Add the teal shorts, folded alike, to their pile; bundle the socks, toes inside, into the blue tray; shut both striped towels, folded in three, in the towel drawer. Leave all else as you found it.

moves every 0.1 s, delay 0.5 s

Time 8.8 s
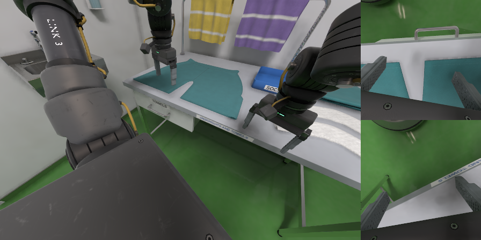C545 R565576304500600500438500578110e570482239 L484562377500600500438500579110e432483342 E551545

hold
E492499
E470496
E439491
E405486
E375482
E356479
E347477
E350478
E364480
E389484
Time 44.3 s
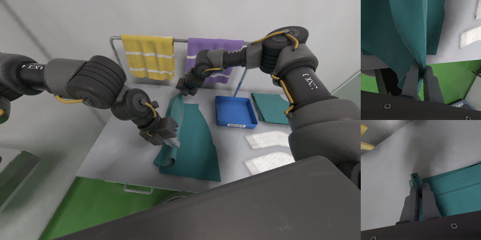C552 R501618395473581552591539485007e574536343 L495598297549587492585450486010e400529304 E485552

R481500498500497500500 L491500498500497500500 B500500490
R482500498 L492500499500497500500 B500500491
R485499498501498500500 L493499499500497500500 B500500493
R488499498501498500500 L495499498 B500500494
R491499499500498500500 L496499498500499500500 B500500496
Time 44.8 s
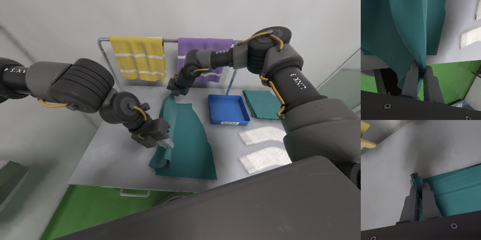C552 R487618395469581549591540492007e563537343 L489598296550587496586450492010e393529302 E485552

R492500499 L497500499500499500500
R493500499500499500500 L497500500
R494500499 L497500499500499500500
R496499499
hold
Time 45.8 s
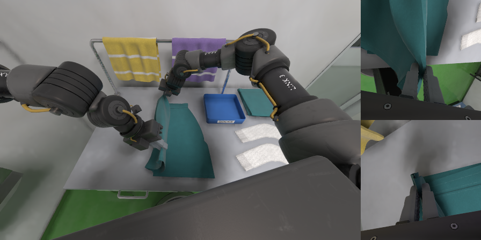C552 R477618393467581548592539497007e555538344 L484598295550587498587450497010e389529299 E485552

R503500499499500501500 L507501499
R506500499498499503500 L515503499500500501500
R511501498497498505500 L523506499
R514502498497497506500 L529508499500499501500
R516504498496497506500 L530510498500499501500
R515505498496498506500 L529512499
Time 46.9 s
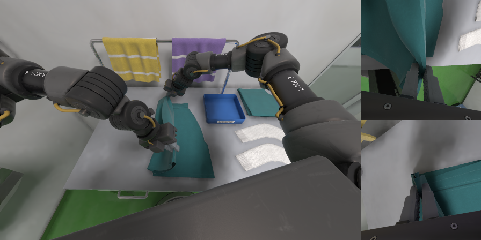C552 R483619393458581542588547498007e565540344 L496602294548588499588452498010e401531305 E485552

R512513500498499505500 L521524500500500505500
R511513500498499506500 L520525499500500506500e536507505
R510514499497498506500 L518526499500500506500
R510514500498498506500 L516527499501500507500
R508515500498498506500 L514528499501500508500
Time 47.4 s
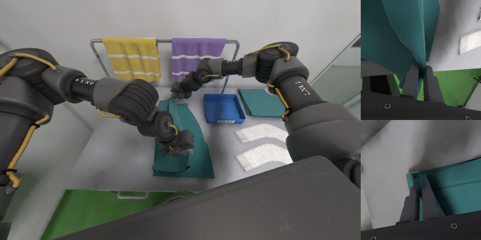C552 R490625392450578537583555498007e578547342 L510612294545589499589455497010e421538311 E485552

R507516500498498506500 L512528500500500509500
R505516500498498506500 L510530500500499510500
R503516499498498506500 L508531500500499509500
R503516500498498505500 L505530499501500509500
R502513500498499504500 L502525500501500507500
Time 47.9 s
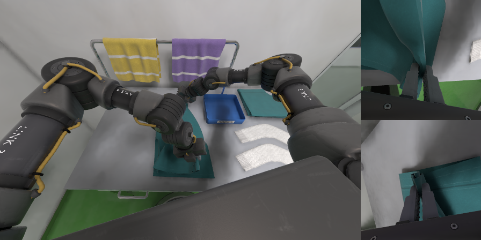C552 R495633392441574533578563498007e585555341 L519626294535594499594465497010e439543312 E485552

R501510500499499503500 L501518500500500505500
L500510500500500503500
R500502500500500501500
hold
hold
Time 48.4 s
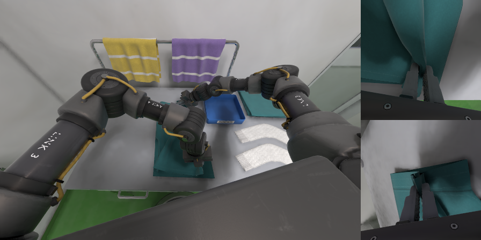C552 R497640392434569528572569498007e588562339 L522640294520598500598480498010e454550310 E485552

hold
hold
hold
hold
hold
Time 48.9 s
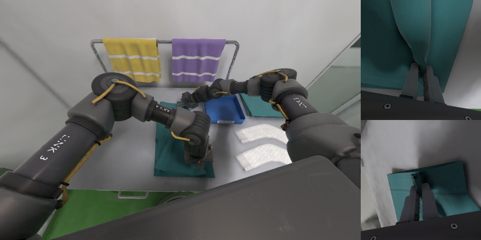C552 R497642392432568528571571498007e588564338 L522643294517599500599483498010e457551310 E485552

R502499500499500497509 L504500500500500498510
R505498500499499495524 L508499499500500495528
R506497500500499493500 L511499499500500494500
R508498499500500493524 L511499499500500493532
R508498500500500493500 L511500500500500493500
R510500500499500494503 L510500500500500493506
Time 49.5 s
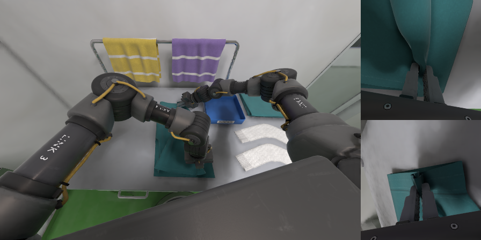C552 R497642392433568528571571498007e588564339 L522643294517598500598483498010e456551310 E485552

R509499500500500495500 L510499500500500493500
R509499500500500496504 L510499500500500493500
R509498500500500496500 L511499500500500493500
R509498500500500496504e500489501 L510499500500500493504
R510498500500500496500 L510499500500500493500
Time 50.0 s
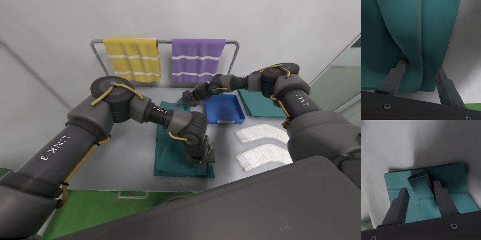C552 R501641392440575527578563498044e587559340 L528643294528596500596472498053e453555311 E485552

R510498500500500496503 L510499499500500492500
R510498500499500497500 L511498499500500492500
R510499499500500497500 L509498499500500493500
R507499500500500498500 L506499500500500495500
L503500500499500497503
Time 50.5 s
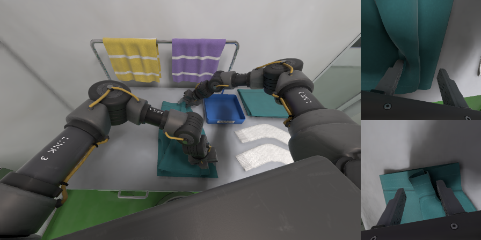C552 R505639392446579527582557498052e587554340 L532641294538593499593462498057e450558311 E485552

hold
hold
hold
hold
hold
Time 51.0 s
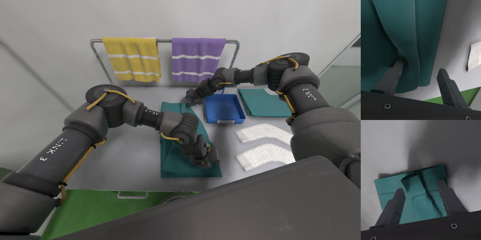C552 R509639392449582527585553498055e589552340 L536640294546589499589454498057e447560311 E485552

hold
R504489498499500497504 L500492500500500499503
R509478497498499494511 L501482501500500497506
R513467496497498491500 L500472504501500495500
R516467493496498490512 L498469505501500495500
R516470490496498490500 L491470509500500500500
R517477485496499491500 L483475512500500505500
R515482479496499492500 L473478516500500507500
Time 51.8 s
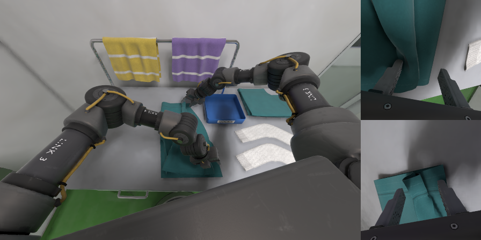C552 R510638392450583526585552498055e589551340 L536639293548588499588452498060e446560311 E485552

R513485473496499492500 L463481518500500508503
R510486468496499492500e502480496 L454482522500500508500
R508488466496499492503e501480496 L449484523500500508500
R508491465497499492500e501482496 L448488524500500508500
R509494463496498492500 L448491525500500509500
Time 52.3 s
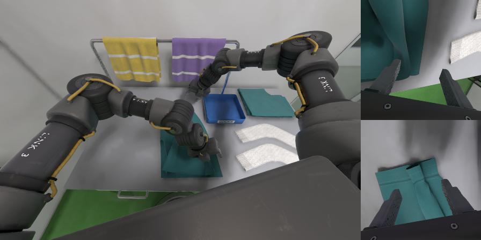C552 R517623388462590520592539498067e590537339 L533626297549587499587451498066e441551312 E485552

R509497464496498492500 L452496525499500510500
R509499466496499492500 L455498525500500510500e482480494
R508500467496500492500 L457501525500500511500e488481495
R508500467496500493500 L457500526500500511500e492485496
R508500466495499493500 L458500526500500512500e495487497
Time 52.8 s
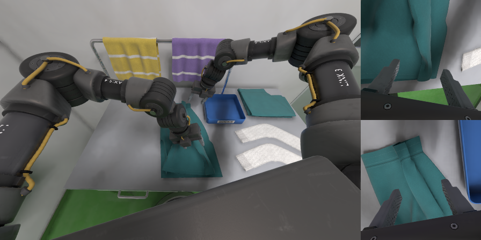C552 R522617373474595515596527497070e591528337 L512617308538593500593462497069e427538312 E485552

R509501465495499492500 L457501527500500512500e497488497
R508501466496499492500 L459500528500500512500
R507500466496500492500 L460500528500500511500
R505500471496500494500 L467500523501500509500
R503500479497500496500 L476500516501500507500
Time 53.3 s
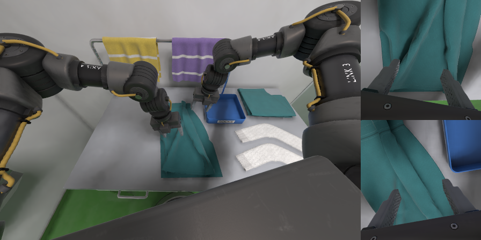C552 R526616354487599508599513497070e590522336 L488616322520598500598480497069e417529309 E485552

R502500489 L487500509
L495500504500500502500
L500500500
hold
R500500500500500499500
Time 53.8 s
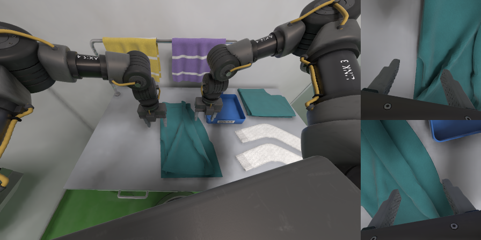C552 R529616340498600501600502497070e585520337 L471617334504600500600496497069e417525308 E485552

hold
hold
R497500500500503500500 L500500500500496499500
R493500500499508501500 L500500500499492498500
R489500500499513501500e492500502 L500501500498487498500
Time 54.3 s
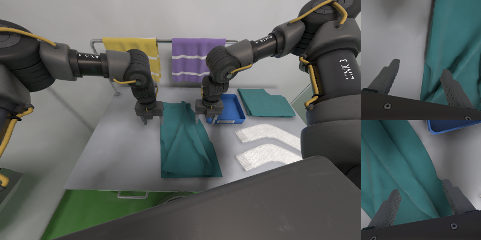C552 R530616337500600500600500497070e584520337 L467617336500600500600500497069e418524308 E485552

R487501500499516501500e490499502 L500501500497483497500
R487501500500517501500 L501502500497481497500
R487502500499518501500 L502502500497481497500
R487502500499518501500 L502502500497482497500
R488503500499518501500 L502503500497482497500
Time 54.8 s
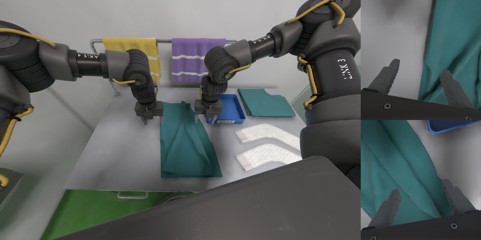C552 R528616337500600499600500490070e582520337 L467617336502600500600498504069e416525309 E485552

R488503500500518501500 L502504500497481496500
R487504500500518501500 L502504500497481496500
R487504500499518501500 L502504500497481497500
R488504500499518501500 L502505500498481497500
R489505500499517501500 L502506501498481497500
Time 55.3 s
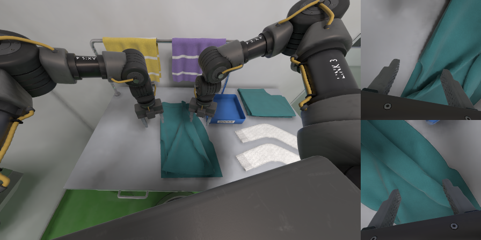C552 R523617337498600498594501465070e579521339 L468617336506600496595495532069e414529309 E485552

R489506500499517501500e491504502 L503506500497482497500
R488506500500518501500 L503506501497482497500
R488507500500518501500 L502508501497482497500e493510499
R488508500499518501500 L502508501497481496500
R488508500499518501500 L503509500497481496500
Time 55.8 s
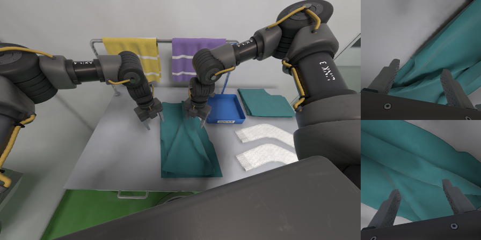C552 R516619338496600498576502436070e573524340 L469620336514599495577492563069e409536309 E485552

R489508500499518501500 L504509500497481496500
R489509500500518501500 L503510501498481497500
R490510500500518501500 L503510501497482497500
R489511500499517501500 L503511501497482497500
R489512500499517501500 L503513501497482497500
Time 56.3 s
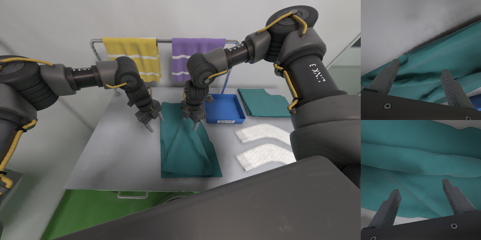C552 R510623338494600498554502416070e569527342 L470623337522598495553493584069e405541308 E485552

R489516500499516501500 L503517501497483497500
R490524500499515501500 L504525501497485496500
R491531500499514501500e487523502 L506533500496487496500
R493530500499511500500 L505532500497490497500
R495523500500508500500 L505525500497493497500
